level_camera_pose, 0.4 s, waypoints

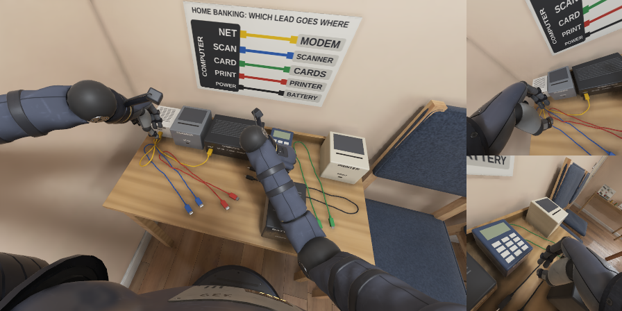R 156 580 385, 0 98 19, 100 0 2, 6, tips 15 36 125, 23 57 125, 6 57 125, -10 41 66, -21 39 60. L -224 427 398, 13 99 2, 12 0 -99, 24, tips 15 -27 124, 24 -66 125, 7 -66 125, -10 -40 66, -21 -39 60. Base. Head 9 54. Camera 684, 0 81 58, 100 0 0
R539645346500598519600500502006t500500500i500500500m500500500r500500500l500500500 L444607349513599502512500401024t500500500i500500500m500500500r500500500l500500500 B500500500 E500500

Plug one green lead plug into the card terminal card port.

R539646347500598519600500502006i501500500 Li499501500
